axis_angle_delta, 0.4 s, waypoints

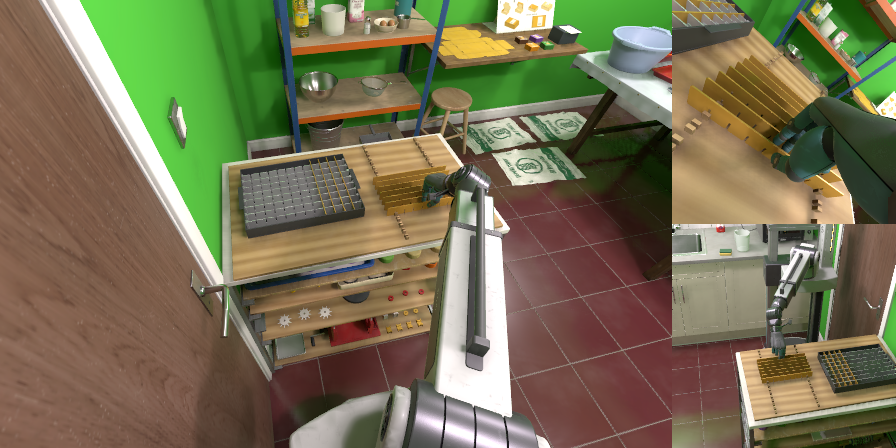R 682 -252 930, 7 0 -100, 100 6 7, 8, tips 15 36 122, 24 59 122, 6 59 123, -8 31 78, -18 32 70. Base. Head -10 50. Camera 29 157 1673, 63 -11 -77, -17 -99 0

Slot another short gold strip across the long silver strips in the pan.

position: 0.0 0.0 -0.2; gripper: 0.5; thumb: 0.0 0.3 0.0; index: 0.0 -0.2 0.0; middle: 0.0 -0.2 0.0; ring: -0.1 0.0 -0.1; little: 0.0 0.0 0.0
base: 0.0 0.0 0.0
